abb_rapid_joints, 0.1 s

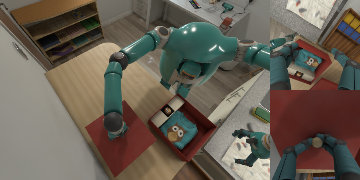R joints 92 56 -76 56 -83 92 55, 590 -333 109, -1 -1 -100, -82 58 0, 7, tips 0 -12 143, 12 11 144, -12 14 144. L joints 117 55 -97 74 -63 90 32, 535 198 213, -1 1 -100, 99 -13 -1, 91, tips 0 55 145, 12 -53 147, -12 -53 147. Torso joints 485. Base. Camera 692 -230 799, -48 -11 -87, -24 97 1
T_ROB_R: MoveAbsJ [92.3,56.1,-76.0,56.4,-83.5,91.9,55.1], vmax, fine, tool0;
T_ROB_R: g_MoveTo 7.1;
T_ROB_R: Set_thumb [0.0,-11.6,143.1];
T_ROB_R: Set_index [11.5,11.3,144.0];
T_ROB_R: Set_middle [-11.5,14.0,144.3];
T_ROB_L: MoveAbsJ [116.9,54.9,-96.7,73.5,-63.2,89.6,32.0], vmax, fine, tool0;
T_ROB_L: g_MoveTo 90.5;
T_ROB_L: Set_thumb [0.0,54.5,145.4];
T_ROB_L: Set_index [11.5,-53.1,147.0];
T_ROB_L: Set_middle [-11.5,-53.2,147.0];
Set_torso [485.1];
Set_base [0.0,0.0,0.0];

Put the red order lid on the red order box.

T_ROB_R: MoveAbsJ [93.7,56.4,-75.8,56.3,-83.2,93.6,55.3], vmax, fine, tool0;
T_ROB_R: g_MoveTo 0.0;
T_ROB_R: Set_thumb [0.0,6.5,134.0];
T_ROB_R: Set_index [11.5,-1.7,138.1];
T_ROB_R: Set_middle [-11.5,-1.7,138.8];
T_ROB_L: g_MoveTo 90.7;
T_ROB_L: Set_thumb [0.0,54.4,145.4];
T_ROB_L: Set_index [11.5,-52.8,147.0];
T_ROB_L: Set_middle [-11.5,-52.9,147.0];
